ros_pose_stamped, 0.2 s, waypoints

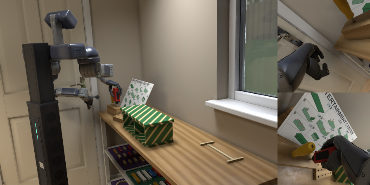R 561 112 929, -4 -23 -97, 83 -56 10, 35, tips 0 20 123, 22 67 125, 5 75 126, -11 79 122, -28 66 109. L 410 269 842, 19 34 -92, -78 -52 -35, 8, tips 18 -30 107, 18 -64 108, 6 -43 74, -10 -40 66, -22 -39 59. Base. Camera -770 -1332 1330, 73 65 -20, 66 -75 -6
right_pose: {position: {x: 0.5613, y: 0.1124, z: 0.9286}, orientation: {x: 0.879, y: 0.462, z: -0.072, w: 0.095}}
right_gripper: {position: 0.0354}
right_thumb: {thumb_x: -0.0003, thumb_y: 0.0201, thumb_z: 0.1226}
right_index: {index_x: 0.0218, index_y: 0.0667, index_z: 0.1249}
right_middle: {middle_x: 0.0053, middle_y: 0.0745, middle_z: 0.1260}
right_ring: {ring_x: -0.0111, ring_y: 0.0792, ring_z: 0.1218}
right_little: {little_x: -0.0278, little_y: 0.0657, little_z: 0.1086}
left_pose: {position: {x: 0.4095, y: 0.2688, z: 0.8424}, orientation: {x: -0.872, y: 0.449, z: -0.006, w: 0.196}}
left_gripper: {position: 0.0084}
left_thumb: {thumb_x: 0.0178, thumb_y: -0.0301, thumb_z: 0.1068}
left_index: {index_x: 0.0177, index_y: -0.0636, index_z: 0.1080}
left_middle: {middle_x: 0.0064, middle_y: -0.0434, middle_z: 0.0742}
left_ring: {ring_x: -0.0099, ring_y: -0.0404, ring_z: 0.0660}
left_little: {little_x: -0.0217, little_y: -0.0392, little_z: 0.0593}
base: {forward: 0.0000, left: 0.0000, turn_left: 0.000}

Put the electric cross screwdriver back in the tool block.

right_pose: {position: {x: 0.5608, y: 0.1127, z: 0.9247}, orientation: {x: 0.879, y: 0.461, z: -0.073, w: 0.094}}
right_gripper: {position: 0.0203}
right_thumb: {thumb_x: 0.0053, thumb_y: 0.0433, thumb_z: 0.1176}
right_index: {index_x: 0.0208, index_y: 0.0566, index_z: 0.1219}
right_middle: {middle_x: 0.0049, middle_y: 0.0645, middle_z: 0.1230}
right_ring: {ring_x: -0.0107, ring_y: 0.0767, ring_z: 0.1218}
right_little: {little_x: -0.0278, little_y: 0.0656, little_z: 0.1086}
left_pose: {position: {x: 0.4094, y: 0.2688, z: 0.8424}, orientation: {x: -0.872, y: 0.449, z: -0.006, w: 0.196}}
left_gripper: {position: 0.0082}
left_thumb: {thumb_x: 0.0175, thumb_y: -0.0297, thumb_z: 0.1068}
left_index: {index_x: 0.0177, index_y: -0.0632, index_z: 0.1079}
left_middle: {middle_x: 0.0064, middle_y: -0.0442, middle_z: 0.0736}
left_ring: {ring_x: -0.0099, ring_y: -0.0402, ring_z: 0.0654}
left_little: {little_x: -0.0214, little_y: -0.0390, little_z: 0.0587}
base: {forward: -0.0002, left: -0.0002, turn_left: 0.000}
